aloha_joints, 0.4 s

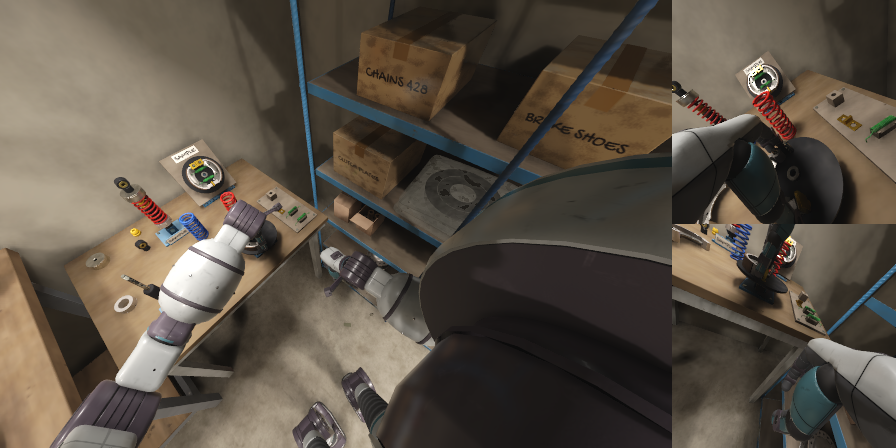R joints -12 21 -9 124 -3 -60 29, 410 -232 706, 1 0 -100, 99 -10 1, 19, tips 21 30 153, 23 85 155, 9 54 93. L joints 48 17 -60 98 3 -89 70, 660 -52 815, 1 0 -100, -98 -21 0, 119, tips 21 13 152, 30 -130 153, 6 -131 155. Torso joints 539. Base. Camera 125 -43 1506, 46 -34 -82, -59 -81 0
[0.842, 0.288, -1.042, 1.710, 0.052, -1.553, 1.223, 1.00, 0.021, 0.013, 0.152, 0.030, -0.130, 0.153, 0.006, -0.131, 0.155, -0.207, 0.363, -0.163, 2.156, -0.046, -1.050, 0.500, 0.16, 0.021, 0.030, 0.153, 0.023, 0.085, 0.155, 0.009, 0.054, 0.093, 0.539, 0.000, 0.000, 0.000]

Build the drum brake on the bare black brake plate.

[0.870, 0.302, -1.017, 1.769, 0.086, -1.621, 1.174, 1.00, 0.021, 0.013, 0.152, 0.030, -0.129, 0.154, 0.006, -0.131, 0.155, -0.207, 0.363, -0.163, 2.155, -0.046, -1.050, 0.500, 0.16, 0.021, 0.030, 0.153, 0.023, 0.085, 0.155, 0.009, 0.054, 0.093, 0.539, 0.000, 0.000, 0.000]
